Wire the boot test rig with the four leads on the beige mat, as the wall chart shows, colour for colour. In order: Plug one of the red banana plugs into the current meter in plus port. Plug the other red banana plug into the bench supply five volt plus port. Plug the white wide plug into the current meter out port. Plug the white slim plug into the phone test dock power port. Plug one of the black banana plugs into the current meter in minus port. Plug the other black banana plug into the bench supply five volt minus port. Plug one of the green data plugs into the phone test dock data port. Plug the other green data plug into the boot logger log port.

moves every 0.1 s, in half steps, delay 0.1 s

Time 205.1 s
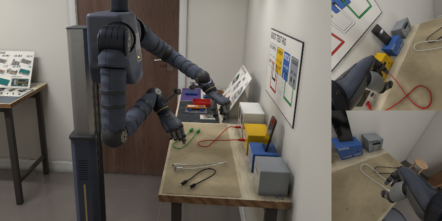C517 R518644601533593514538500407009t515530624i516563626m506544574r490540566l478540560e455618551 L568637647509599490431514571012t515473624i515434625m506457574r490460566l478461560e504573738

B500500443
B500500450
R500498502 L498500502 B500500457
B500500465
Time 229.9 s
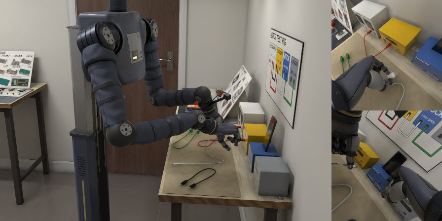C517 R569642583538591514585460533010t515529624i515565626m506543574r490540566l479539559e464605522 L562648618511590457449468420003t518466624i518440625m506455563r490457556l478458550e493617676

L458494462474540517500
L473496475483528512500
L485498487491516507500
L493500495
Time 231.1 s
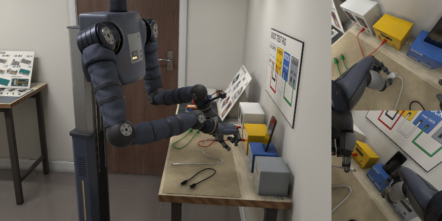C517 R569642583538591514586460533010t515529624i515565626m506543574r490540566l479539559e464605522 L560648618511589456446468422003t518466624i518440625m506455563r490457556l478458550e491617680

L551504547534452480500
L551506543532454483500
L548512533527462487500
L545520524521472490500
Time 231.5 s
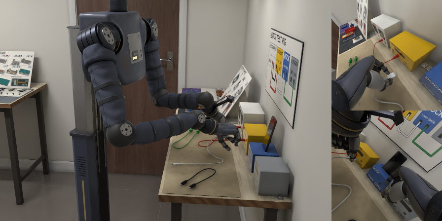C517 R569642583538592514586460533010t515529624i515565626m506543574r490540566l479539559e464605522 L572649628534593485473494404003t518466624i518440625m506455563r490457556l478458550e496617672

L539530512514484495500
L536534502
L530532499
L524526498
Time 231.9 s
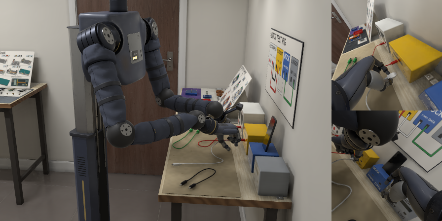C517 R569642583538592514586460533010t515529624i515565626m506543574r490540566l479539559e464605522 L581656631538593496483503402003t518466624i518440625m506455563r490457556l478458550e502615665

L514516499
L506508499
L502504500
hold
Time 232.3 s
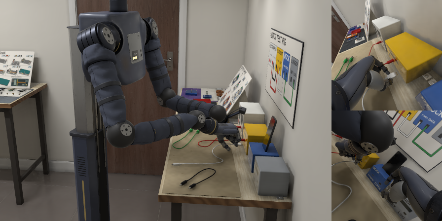C517 R569642583538591514586460533010t515529624i515565626m506543574r490540566l479539559e464605522 L583659631538593496482503402003t518466624i518440625m506455563r490457556l478458550e504615664

hold
Lt501479493i502522491
hold
hold
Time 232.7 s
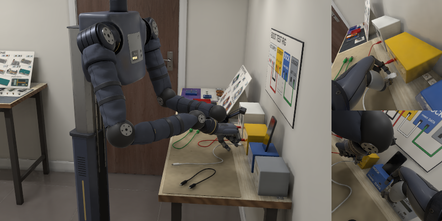C517 R569642583538591514586460533010t515529624i515565626m506543574r490540566l479539559e464605522 L583659631538593496482503402002t516466624i525441625m506455563r490457556l478458550e504615664

L502498500502498498500t506480492i492521490
L506498499502498496500t511481492i490521489
L510498499501498494500t515482493
L514498499t515478492i500520491
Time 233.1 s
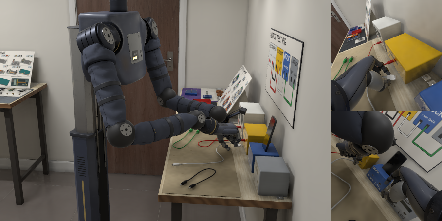C517 R569642583538591514586460533010t515529624i515565626m506543574r490540566l479539559e464605522 L584659631539592497483504401003t512467624i519442625m506455563r490457556l478458550e504615664

L514498499i501519492
L514500499500500498500t503476491i502517493
L512500499t497477492e512496501
L514498499
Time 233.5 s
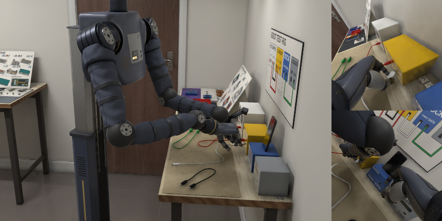C517 R569642583538591514585460533010t515529624i515565626m506543574r490540566l479539559e464605522 L586659630541591497484504401003t524466624i516441625m507455563r490457556l478458550e505614663

Lt497479492i504520492
L512500499
hold
R502502498
